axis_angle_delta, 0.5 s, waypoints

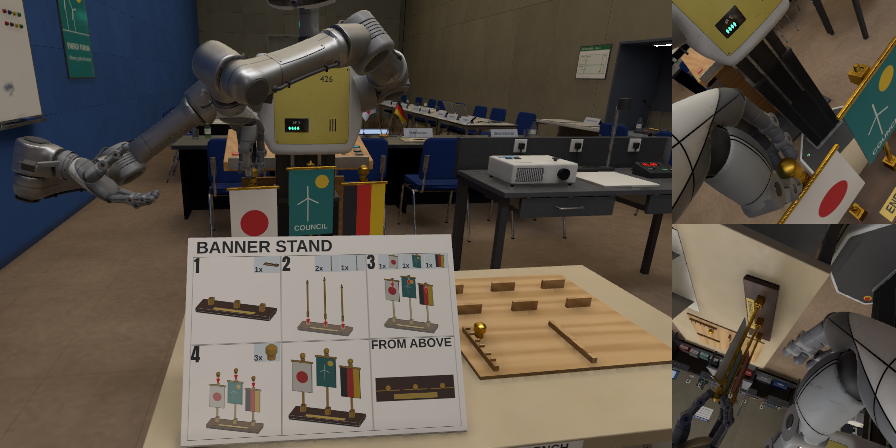R 407 -428 292, 23 91 33, -10 36 -93, 104, tips 9 -10 133, 25 112 135, 7 113 135, -11 113 131. L 496 -175 315, -1 -1 -100, 96 -30 0, 16, tips 16 -35 133, 26 -68 135, 7 -67 135, -11 -62 131. Base. Camera 1476 -156 509, -94 16 -31, 16 99 2

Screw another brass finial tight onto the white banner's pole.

right position: 0.0 0.1 0.0
left position: 0.0 0.0 0.0; rotation: 0.08 -0.05 -1.00 8.0; gripper: 0.1; thumb: 0.0 -1.1 -0.3; index: -0.2 0.8 -0.2; middle: 0.0 0.7 -0.3; ring: 0.0 0.0 0.0
base: 0.0 0.0 0.0
